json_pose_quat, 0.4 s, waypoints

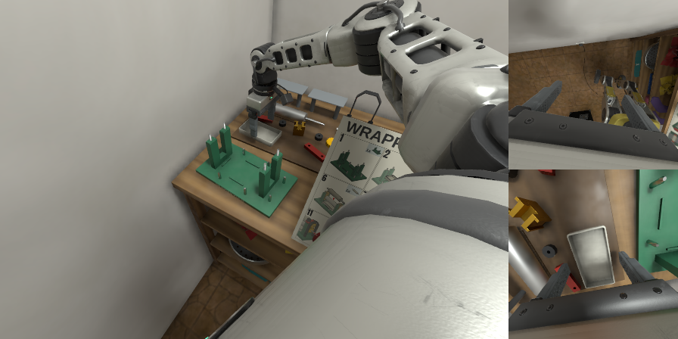R 515 -434 876, 0 1 -100, -27 96 0, 90. L 263 307 1149, 0 0 -100, 0 -100 0, 110. Base. Head -40 51. Camera 98 -49 1343, 48 -40 -78, -64 -77 0
{"right": {"position": [0.515, -0.434, 0.876], "rotation": [0.002, -0.138, 0.990, 0.003], "gripper": 0.090}, "left": {"position": [0.263, 0.307, 1.149], "rotation": [0.000, -1.000, 0.000, 0.000], "gripper": 0.110}, "base": [0.000, 0.000, 0.000], "head": [-0.698, 0.889]}

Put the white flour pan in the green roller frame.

{"right": {"position": [0.513, -0.436, 0.850], "rotation": [-0.001, -0.139, 0.990, -0.001]}}
